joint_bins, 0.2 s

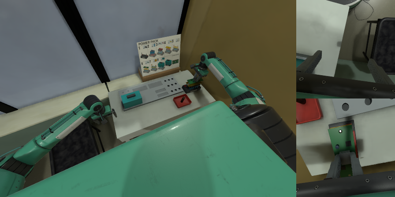R joints 15 58 -5 76 57 -93 87, 512 -661 872, 0 0 -100, 100 -9 0, 23. L joints 43 34 -68 110 52 -96 67, 472 122 846, 0 0 -100, 0 100 0, 110. Torso joints 716. Base. Camera 118 -31 1494, 51 -23 -83, -41 -91 0

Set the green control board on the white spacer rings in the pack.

126 126 127 125 126 132 127 0 128 128 128 128 128 128 128 255 128 128 128 128
